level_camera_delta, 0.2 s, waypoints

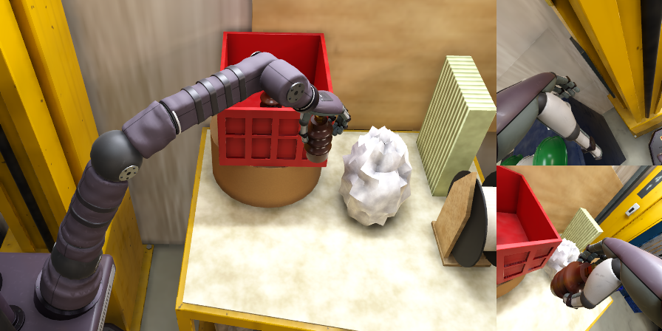R 181 857 920, 8 100 6, 83 -10 54, 61, tips 16 4 141, 22 79 141, 4 80 141, -13 71 136, -27 73 121. L -876 680 947, 0 100 0, -1 0 -100, 114, tips 15 24 137, 21 -109 141, 4 -109 141, -13 -110 136, -28 -111 118. Camera 2116, 1 73 68, 100 -1 0

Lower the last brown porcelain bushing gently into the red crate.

R488454537502503498485t501543490i498472493m501482495r501497499l500500500 L500500500500500500500
